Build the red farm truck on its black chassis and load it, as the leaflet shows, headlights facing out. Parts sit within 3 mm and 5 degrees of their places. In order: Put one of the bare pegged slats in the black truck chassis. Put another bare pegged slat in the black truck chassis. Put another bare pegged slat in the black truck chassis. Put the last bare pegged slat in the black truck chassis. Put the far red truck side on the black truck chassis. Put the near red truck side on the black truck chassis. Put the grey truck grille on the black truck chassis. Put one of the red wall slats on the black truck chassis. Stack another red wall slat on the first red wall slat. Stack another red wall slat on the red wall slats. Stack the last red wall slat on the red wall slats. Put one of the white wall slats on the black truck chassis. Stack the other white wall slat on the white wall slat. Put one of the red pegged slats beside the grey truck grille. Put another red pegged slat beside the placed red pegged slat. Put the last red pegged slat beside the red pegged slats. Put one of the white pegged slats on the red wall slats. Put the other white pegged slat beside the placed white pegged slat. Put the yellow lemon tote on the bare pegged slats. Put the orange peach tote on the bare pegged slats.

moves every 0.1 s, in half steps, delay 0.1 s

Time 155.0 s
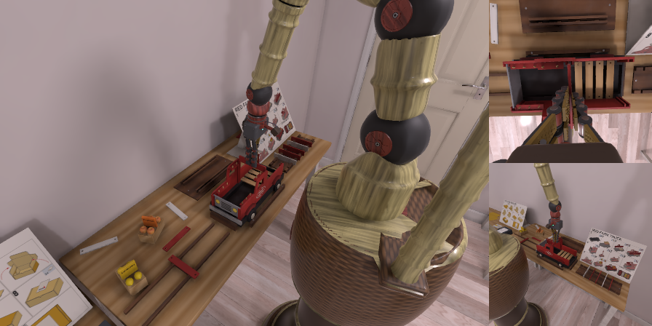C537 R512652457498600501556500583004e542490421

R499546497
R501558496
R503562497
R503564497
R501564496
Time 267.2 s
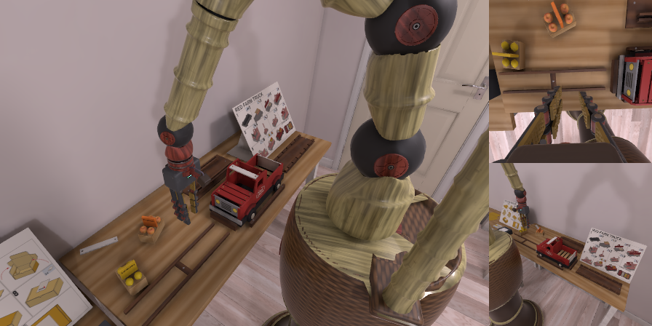C537 R463647388500600500556500583032e515488373

hold
hold
hold
R477508504500490500506
R449518507500478500500
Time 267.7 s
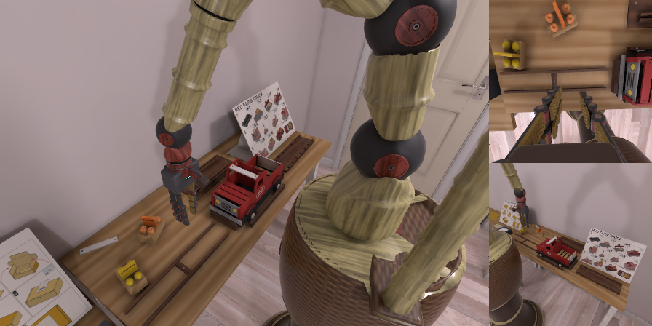C537 R462648387500600500556500583032e513489374

R420530509500468500500
R408534514500462500500
R401538515499460502500
R402538513499460502500
R402536513499460502500
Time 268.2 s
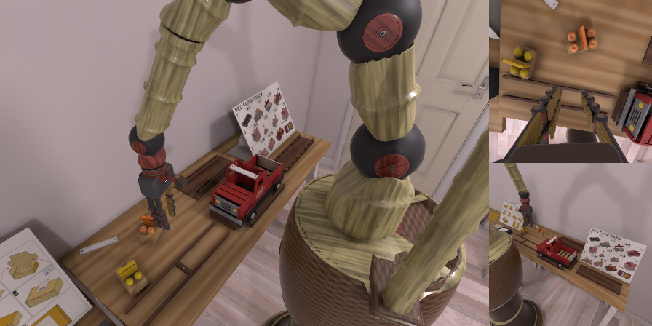C537 R440657390501600500529500596038e497503376

R402536513501458503500
R401536515501458504500
R402538513499460504500
R399536515499460502500
R399538515501460503500
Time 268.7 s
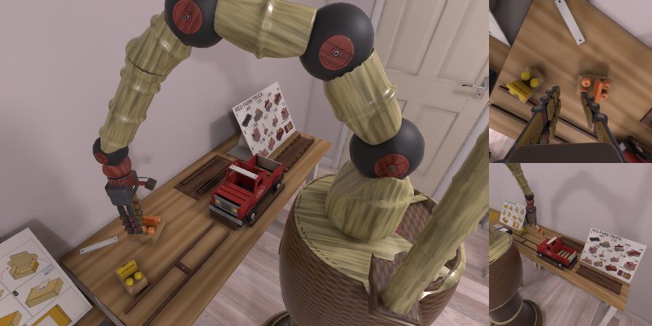C537 R414667393501600499493501600038e481521378

R399536515501460504500
R404536512501460504500
R410532512501462504500
R424532511499468502500
R446534508499478502500
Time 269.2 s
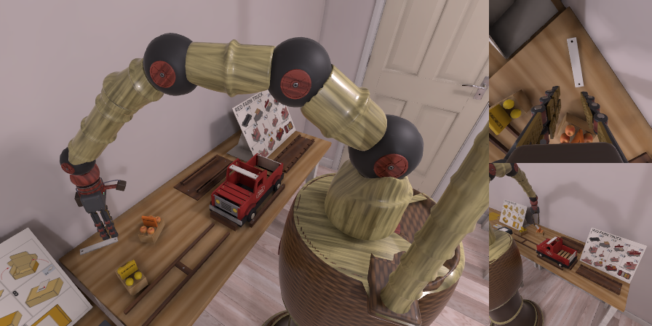C537 R389677396501600500460501592038e470544380

R473536505501488503500
R491524501501494504500
hold
hold
hold
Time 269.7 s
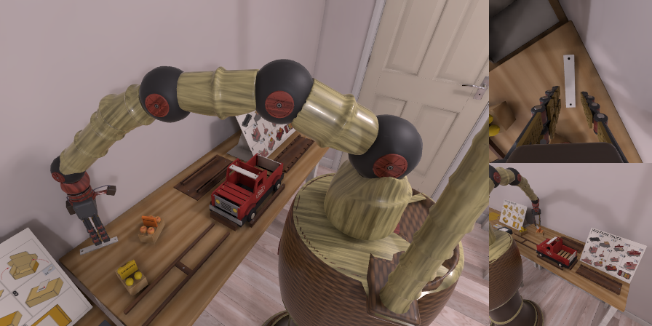C537 R383684396500600500452500588038e468551380

hold
R503512503
R503526503500502500500
R506532502
R506526500
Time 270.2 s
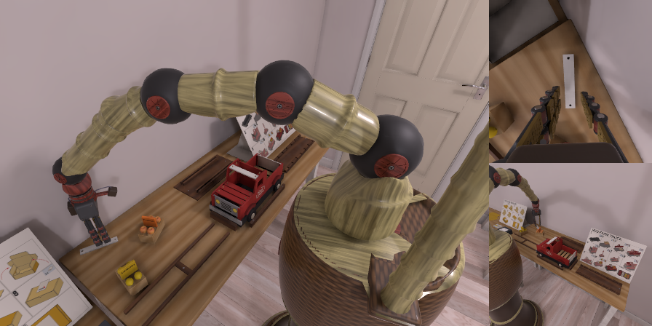C537 R383687397500600500453500588038e467556380

R504520499
R504518499
R504510501
hold
hold
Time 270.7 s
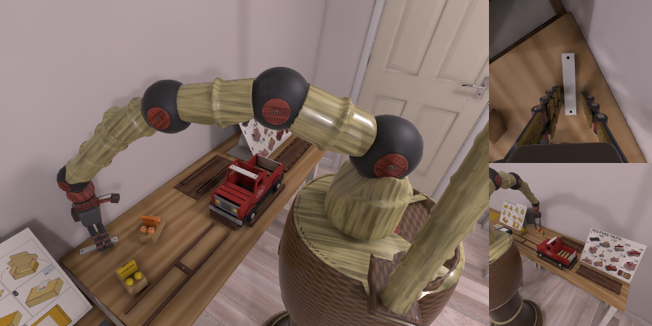C537 R384693397500600500453500588038e467559380

hold
hold
R502496501500500500478
hold
hold
R504496499
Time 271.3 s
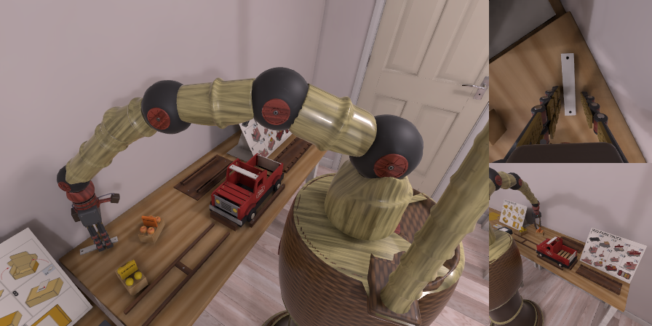C537 R384693397500600500453500588034e466559380

hold
hold
R504496501
hold
R504492501500500500493
R504470501500500500504
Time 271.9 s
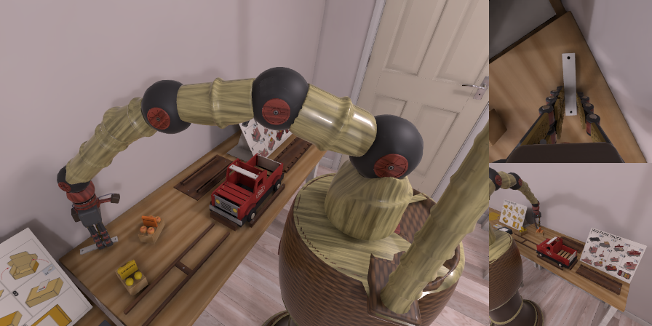C537 R384693397500600500453500588021e467559380

R504444501
R502410501
R506394502500500500500
R513384505500502500500
R529392513501506498500
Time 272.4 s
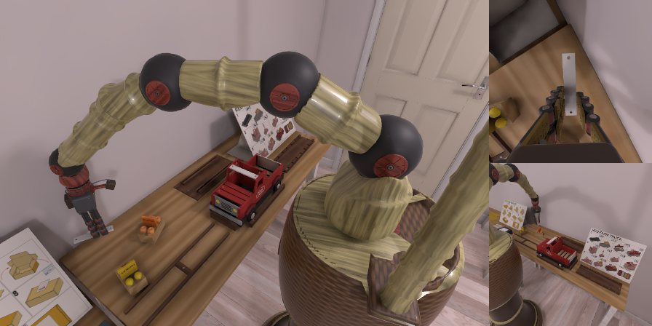C537 R385672397499600500453499588021e470541380

R561422526499514497500
R590456539499522497500
R611478546498526499500
R613480547500526500500
R613480547501526498500
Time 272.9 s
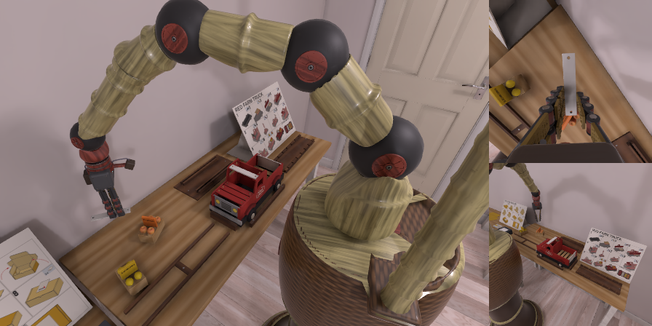C537 R408660407499600500472500596021e482520384

R611482546501528498500
R611482546499528497500
R611482546499526497500
R611482546501526498500
R610482548501526498500
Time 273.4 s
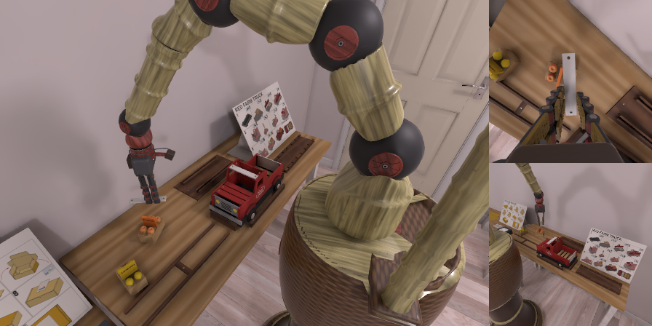C537 R433657418499600500493500600021e497507391

R613482547501526498500
R611482546499526497500
R611482546501526498500
R611484546501526498500
R612484544501526498500
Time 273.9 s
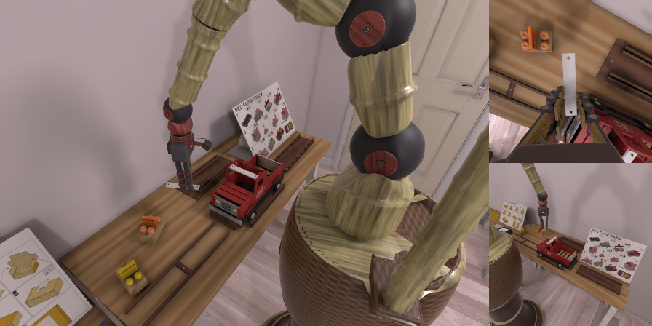C537 R461653429499600500516500599021e512497397

R610482544501528498500
R609482546501528498500
R611482546501526498500
R611482546501526498500
R610482544501526496500
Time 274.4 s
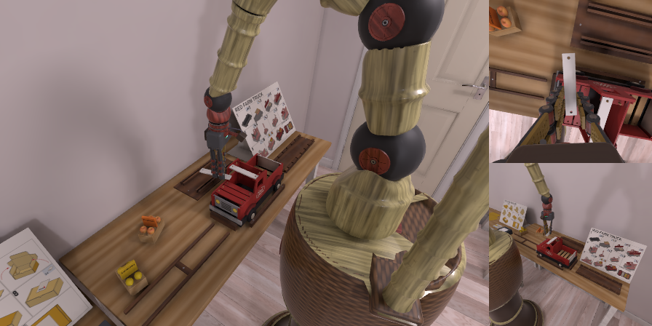C537 R489649441499600500539501592021e528490403

R608482543501528496500
R604486542501526498500
R583494534501520498500
R558502523501512498500
R528502512501506496500
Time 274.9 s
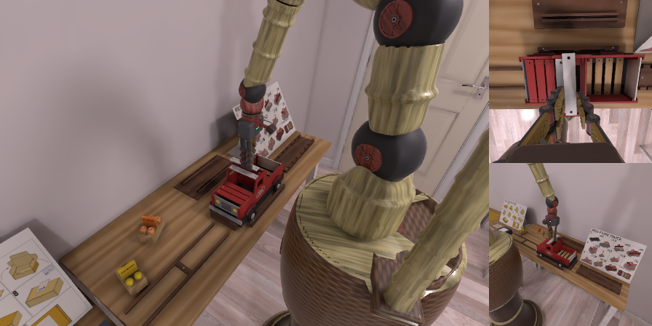C537 R511647451499600500556501583021e541488407

R508500503
hold
hold
hold
hold
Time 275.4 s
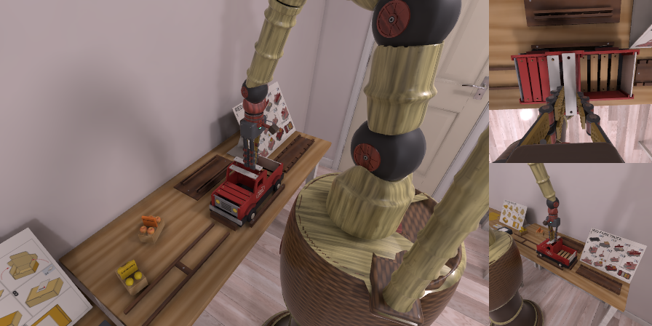C537 R512648451501600500556500583021e541488407

hold
R499498496
hold
hold
hold
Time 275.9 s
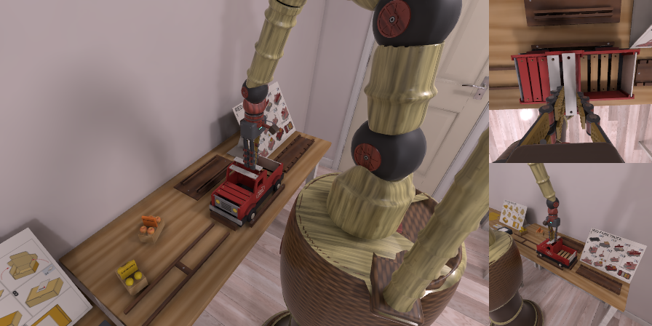C537 R512648451500600500556500583021e540488407

R503496497
hold
R501502496
R502510494
R501516492
R502516494
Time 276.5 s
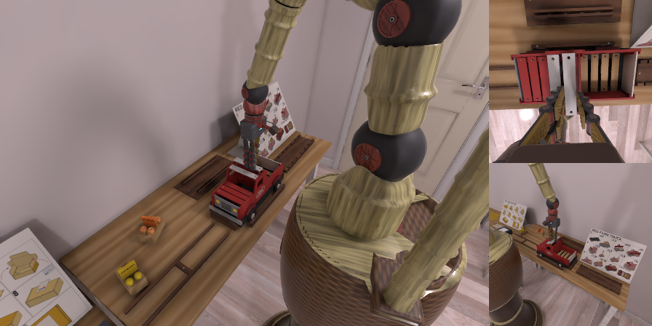C537 R512650451500600500556500583021e540489408

R502512494
hold
hold
hold
R501498498499500502510
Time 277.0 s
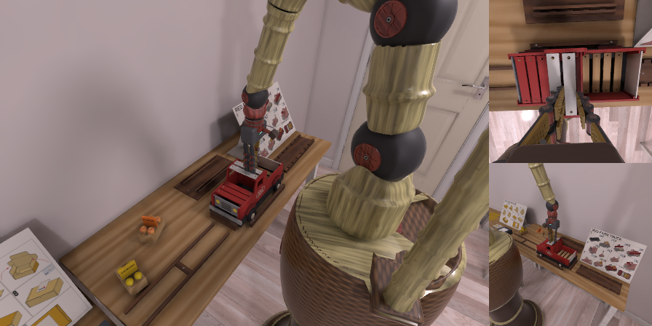C537 R512652450500600500556500583021e539490409

hold
R501496498500500500500
hold
hold
hold
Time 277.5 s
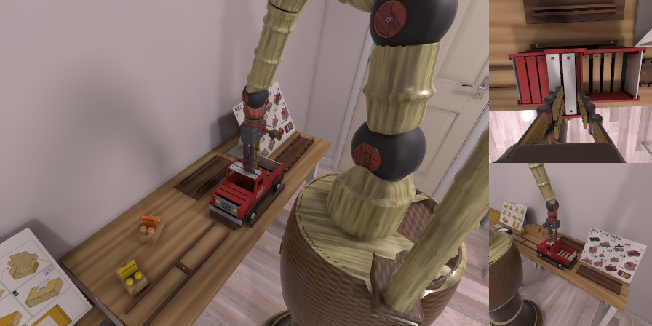C537 R512652450500600500556500583031e539490409

R503498497
hold
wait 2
R496482492500498500496
R487468483500494500500
R463470461502482501500
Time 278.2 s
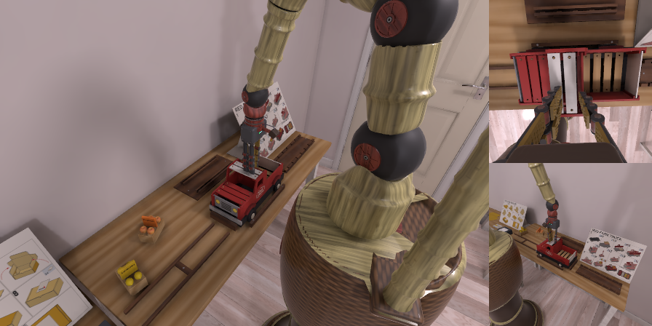C537 R511649449500600500555500584031e540488407

R442488437500472500500
R426502422500468500500
R422508423499468502500
R423512423499466502500
R425516424497466501500
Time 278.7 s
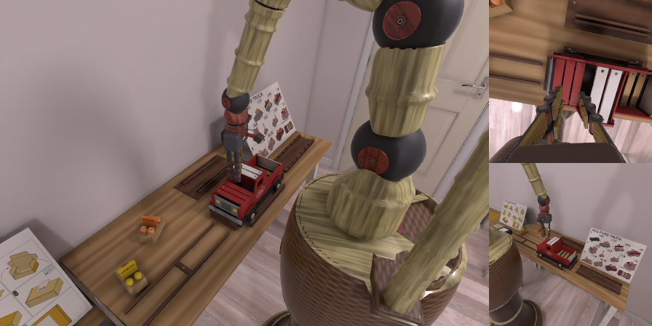C537 R494650432501600501531499595028e530488398

R426516422497464501500
R424518422499464502500
R422518421499464502500
R423518419497466501500
R420516420497466503500
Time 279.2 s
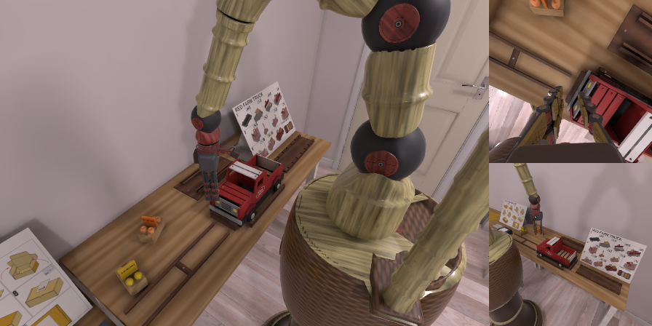C537 R474655412501600501501499600028e516493389

R422518421497464503500
R422518423499464504500
R423516423499464502500
R423516423499464502500
R422516423497466501500
